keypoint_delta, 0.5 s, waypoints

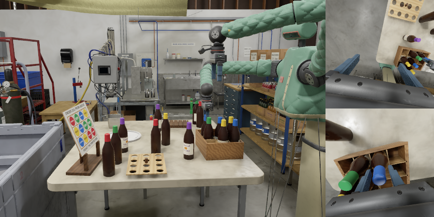R 298 447 1798, 1 100 -1, -8 1 100, 48. L 269 121 1347, 0 100 0, -4 0 100, 110. Base. Camera 667, 0 20 98, 100 1 0

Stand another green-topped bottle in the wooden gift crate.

R499441502501501500501501500 L499501500 B500500500
